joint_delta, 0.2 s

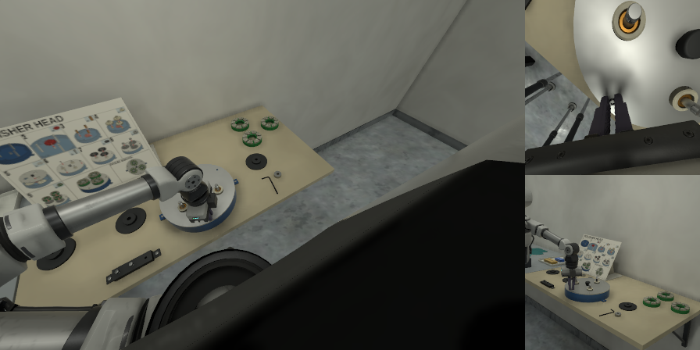R joints -71 107 99 142 86 71 -135, 541 5 63, 0 -1 -100, 91 -42 1, 8. Torso joints 619. Base. Camera 236 -35 603, 54 -29 -79, -47 -88 0

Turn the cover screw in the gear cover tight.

R499493499499501508776492 B500500500
